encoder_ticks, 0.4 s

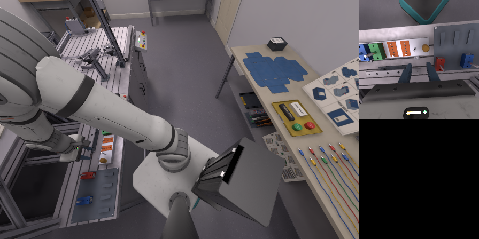R joints -34 25 123 0 33 -9, 421 242 123, 0 0 -100, -69 73 0, 38. Torso joints 517. Base. Camera -39 96 734, 28 -40 -87, -82 -57 0
1662,2330,3442,2043,2418,1945,38,517,0,0,2048

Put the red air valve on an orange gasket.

1535,2370,3416,2044,2404,2066,38,517,0,0,2048
